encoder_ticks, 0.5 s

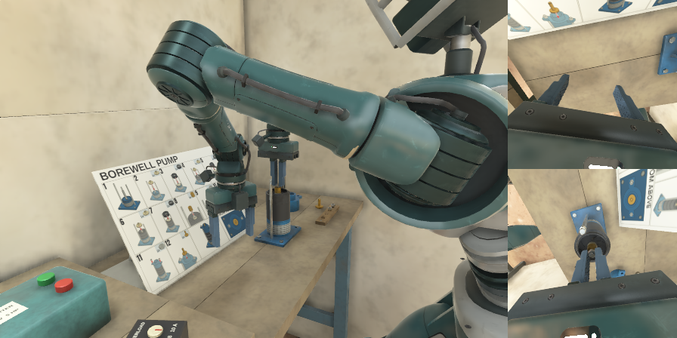R joints 94 40 -88 105 -87 94 155, 445 -149 171, 2 -1 -100, 100 1 2, 12. L joints 115 22 -128 103 -71 59 45, 439 94 100, 1 -1 -100, -39 -92 0, 82. Torso joints 323. Base. Camera 37 639 410, 52 -83 -22, -85 -52 -3
3122,2499,1046,3246,1061,3118,3812,12,3362,2299,594,3221,1244,2722,2563,82,323,0,0,2048

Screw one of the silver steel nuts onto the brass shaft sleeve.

3125,2496,1046,3245,1064,3123,3926,0,3362,2299,594,3222,1243,2721,2564,82,323,0,0,2048
